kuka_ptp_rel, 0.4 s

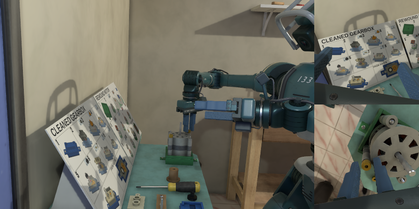R joints 84 53 -80 113 -91 96 -65, 418 -219 124, 0 0 -100, 82 57 0, 23. L joints 35 84 -35 138 14 -26 -130, 476 220 297, 89 -45 -7, -44 -81 -38, 110. Torso joints 396. Base. Camera 670 921 453, -10 -98 -20, -99 9 4

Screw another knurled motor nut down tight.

R: PTP_REL {A1 0.30, A2 0.07, A3 -0.68, A4 0.21, A5 -0.24, A6 -0.38, A7 -49.00}
L: PTP_REL {A1 -0.36, A2 -0.03, A3 0.04, A4 -0.01, A5 -0.63, A6 0.07, A7 0.39}
SET_torso({t1 1.4})
